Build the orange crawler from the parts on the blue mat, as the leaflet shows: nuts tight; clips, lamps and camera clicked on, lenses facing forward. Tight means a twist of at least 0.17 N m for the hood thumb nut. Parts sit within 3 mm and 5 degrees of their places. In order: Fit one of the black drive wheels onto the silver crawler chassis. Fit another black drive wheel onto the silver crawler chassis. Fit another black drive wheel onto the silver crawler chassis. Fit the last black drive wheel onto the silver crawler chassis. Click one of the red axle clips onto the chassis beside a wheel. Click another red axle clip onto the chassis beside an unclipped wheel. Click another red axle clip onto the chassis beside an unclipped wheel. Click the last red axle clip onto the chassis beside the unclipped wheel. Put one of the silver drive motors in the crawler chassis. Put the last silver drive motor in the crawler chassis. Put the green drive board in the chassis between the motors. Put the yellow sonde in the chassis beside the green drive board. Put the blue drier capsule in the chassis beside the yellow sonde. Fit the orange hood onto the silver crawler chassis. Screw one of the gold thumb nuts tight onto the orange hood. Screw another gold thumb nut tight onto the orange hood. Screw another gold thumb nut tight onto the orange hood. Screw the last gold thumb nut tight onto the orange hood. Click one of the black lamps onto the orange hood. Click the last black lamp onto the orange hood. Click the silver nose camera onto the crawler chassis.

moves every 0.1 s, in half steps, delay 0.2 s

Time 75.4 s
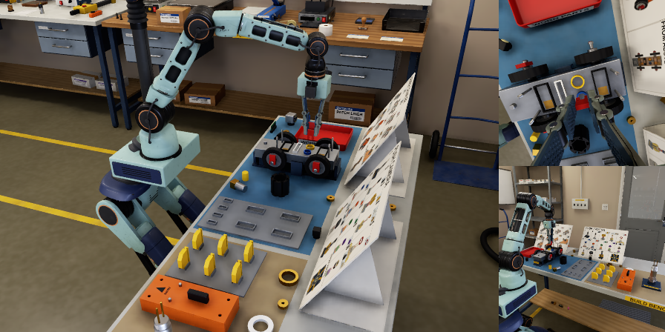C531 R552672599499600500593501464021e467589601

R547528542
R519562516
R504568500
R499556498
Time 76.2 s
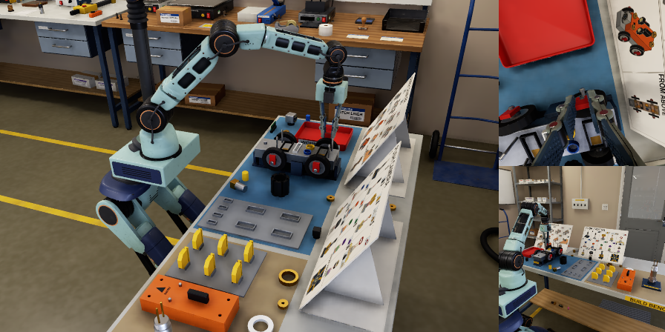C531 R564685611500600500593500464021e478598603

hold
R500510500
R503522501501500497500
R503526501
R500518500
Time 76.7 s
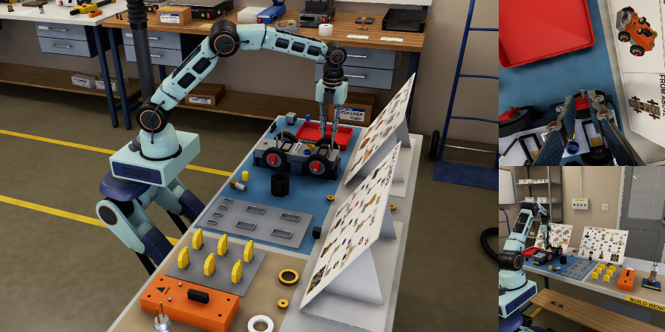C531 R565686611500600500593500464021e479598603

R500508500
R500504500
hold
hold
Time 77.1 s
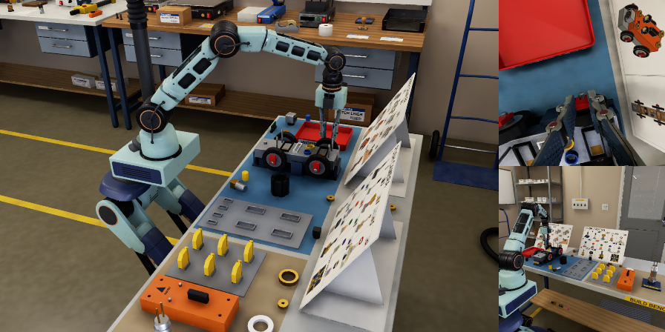C531 R565690611501600500593499464021e479598603

R500506500
R500514500
R500520500
R500518500
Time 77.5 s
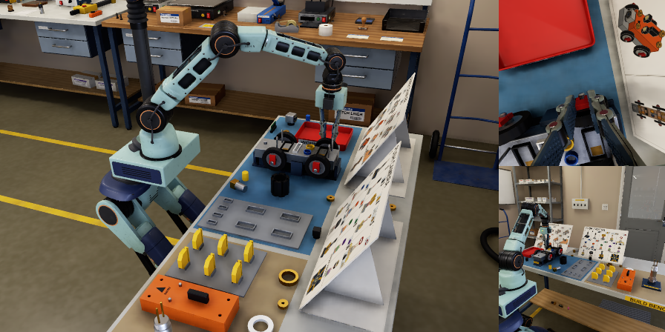C531 R565690611501600500593499464021e479598603

hold
hold
hold
R500504500
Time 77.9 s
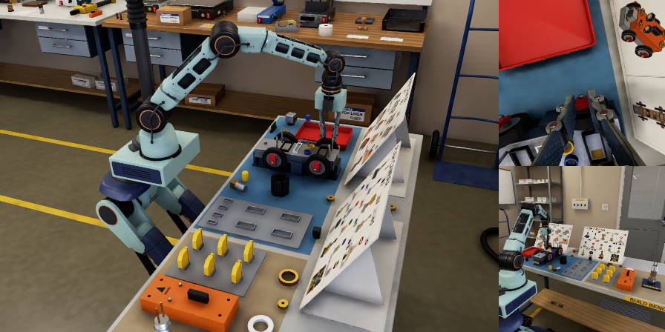C531 R565692611501600500593499464021e479599603

R500496500
R499494498
hold
hold
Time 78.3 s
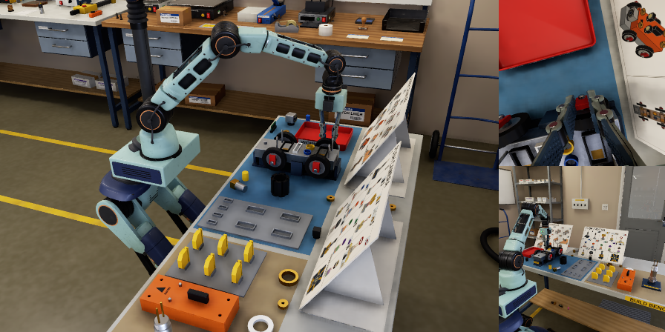C531 R565692611501600500593500464021e479599603

R500494500498502501510
R500494500498502501509
R500496500500500500500
hold
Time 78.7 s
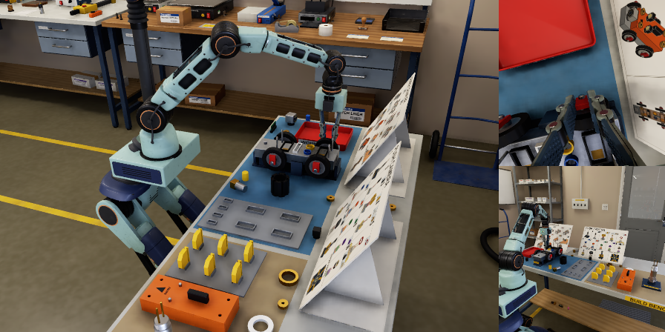C531 R565691611501600500593499463023e479599603

hold
hold
R500472500
R498444501
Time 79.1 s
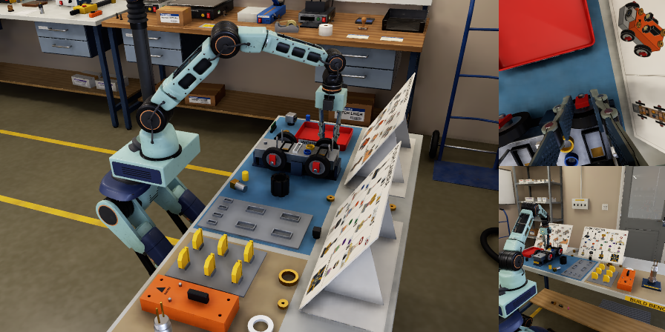C531 R565691611501600500593499463030e479599603

R491426504
R480430508
R453444518
R429464528
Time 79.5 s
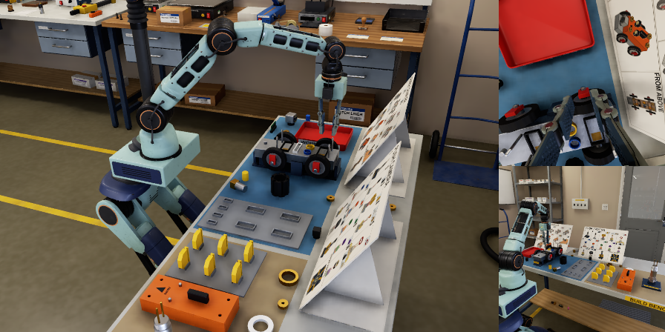C531 R563677612501600500593499463030e475595604

R431478527
R450486520
R475494512
hold
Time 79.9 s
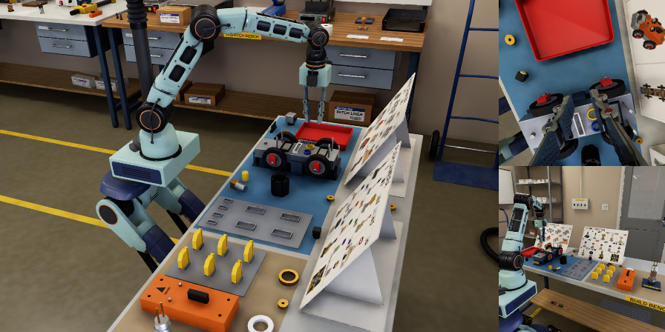C531 R549671617501600500593499463030e462585606

hold
hold
hold
B508500500
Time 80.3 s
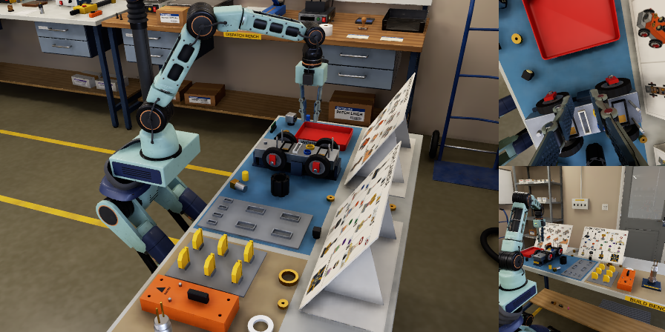C531 R548671618501600500593499463030e462585606

B522500501
B538501501
B550502501
B556502502
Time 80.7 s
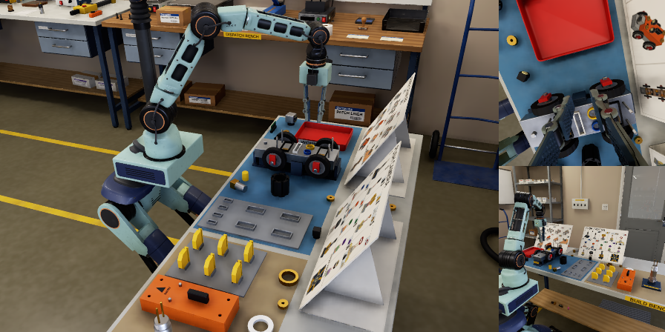C531 R554671616501600500593499463030e465585605

B556501502
B551501502
B540501501
B526501501
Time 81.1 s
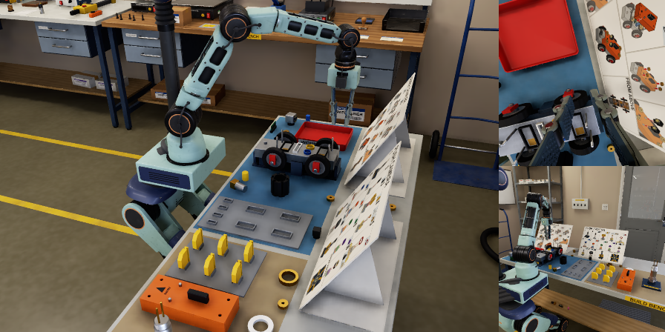C531 R579671607500600500593500464030e492585595

hold
hold
hold
hold
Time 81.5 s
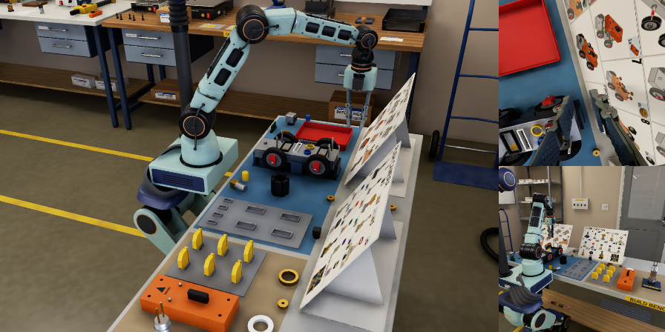C531 R586671606500600500593500464030e499585593

hold
hold
R484494476500526500503
R468488450500556500506
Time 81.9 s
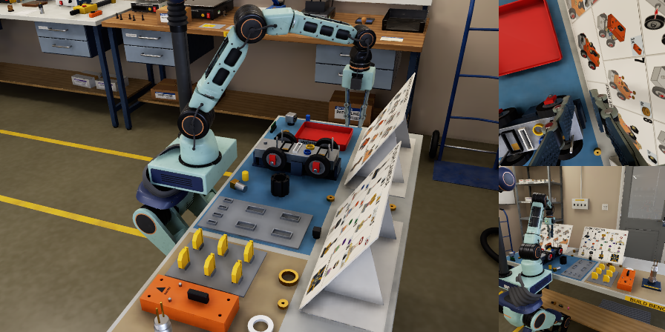C531 R585671606501600500593500464030e498585593

R456484429500576500500
R453488422500588500503
R461494416501594502500
R473496414501594502500
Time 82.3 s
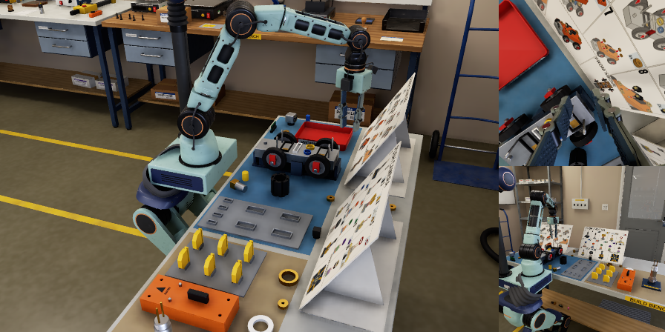C531 R577668592501600500562499422039e489580592

R486500413499596503503
R497500413499594503505
R509500413498596501500
R518502414500594500500
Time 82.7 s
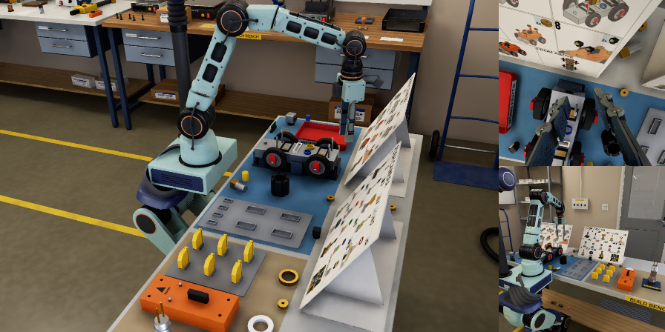C531 R573668575500600500504500400044e487579590

R526506413500594500500
R530518416500590500500
R529546435498570501500
R525574454498550501500
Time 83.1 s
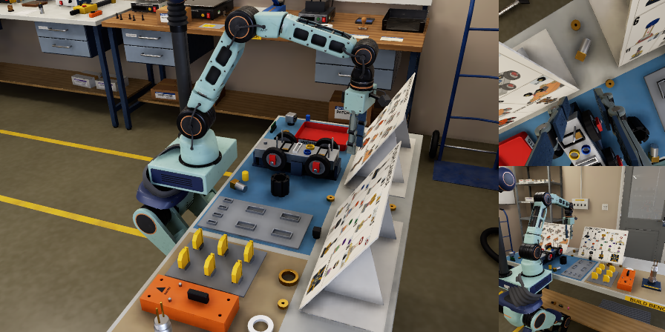C531 R578669554500600501432500427044e497585585

R522592468500536500500
R516592475499526498500
R508574486499516498500
R503554497
